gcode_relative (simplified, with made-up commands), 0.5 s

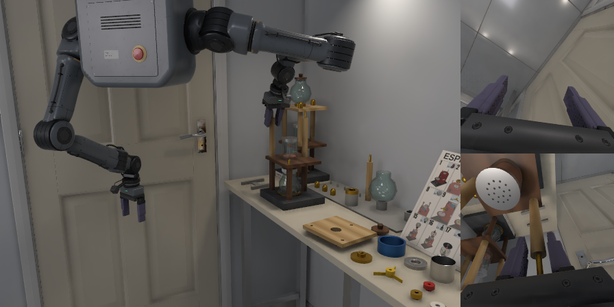R 443 -280 1099, 26 27 -93, -71 71 0, 34. L 200 215 746, 0 0 -100, 34 94 0, 94. Base. Camera -1134 -755 1357, 90 37 -22, 38 -93 -2

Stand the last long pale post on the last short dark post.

T1 G91 G1 X-8.5 Y-8.6 Z31.0
